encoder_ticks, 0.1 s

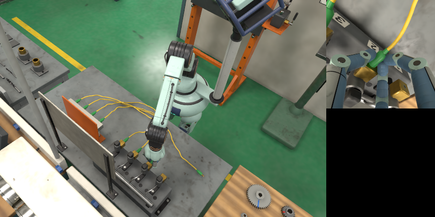R joints -22 30 91 -3 52 -79, 488 202 971, 0 0 -100, -22 97 0, 9, tips 0 -17 147, 6 10 144, -5 7 143. Torso joints 280. Base. Camera 980 515 2117, -53 -33 -78, -63 77 10
1796,2384,3085,2008,2642,1151,9,0,-17,147,6,10,144,-5,7,143,280,0,0,2048

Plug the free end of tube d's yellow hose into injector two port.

1793,2375,3099,2008,2637,1153,0,0,-18,147,7,10,144,-5,8,143,280,0,0,2048
